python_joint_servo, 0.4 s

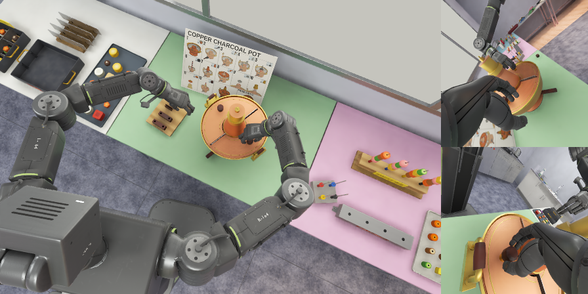R joints 61 50 -83 65 119 -71 -101, 501 -295 191, 0 0 -100, -22 98 0, 31, tips 12 18 104, 20 61 105, 6 61 105, -9 34 55, -18 33 50. L joints 77 22 -97 70 121 -49 -65, 543 -10 263, -1 -9 -100, 8 99 -9, 37, tips 13 -15 104, 20 -64 105, 6 -65 105, -8 -33 55, -18 -33 50. Torso joints 903. Base. Camera 173 -245 1228, 26 6 -96, 22 -98 0
right.servo_j([1.066, 0.879, -1.442, 1.130, 2.069, -1.246, -1.768])
right.gripper.move(0.031)
right.move_thumb(0.012, 0.018, 0.104)
right.move_index(0.020, 0.061, 0.105)
right.move_middle(0.006, 0.061, 0.105)
right.move_ring(-0.009, 0.034, 0.055)
right.move_little(-0.018, 0.033, 0.050)
left.servo_j([1.343, 0.378, -1.696, 1.215, 2.118, -0.857, -1.127])
left.gripper.move(0.037)
left.move_thumb(0.013, -0.015, 0.104)
left.move_index(0.020, -0.064, 0.105)
left.move_middle(0.006, -0.065, 0.105)
left.move_ring(-0.008, -0.033, 0.055)
left.move_little(-0.018, -0.033, 0.050)
torso.move(0.903)
base.move(0.000, 0.000, 0.000)

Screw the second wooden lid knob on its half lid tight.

right.servo_j([1.065, 0.880, -1.442, 1.130, 2.071, -1.242, -1.762])
right.gripper.move(0.020)
right.move_thumb(0.012, 0.022, 0.104)
right.move_index(0.020, 0.054, 0.105)
right.move_middle(0.006, 0.053, 0.105)
right.move_ring(-0.009, 0.034, 0.056)
right.move_little(-0.018, 0.033, 0.049)
left.move_thumb(0.013, -0.014, 0.104)
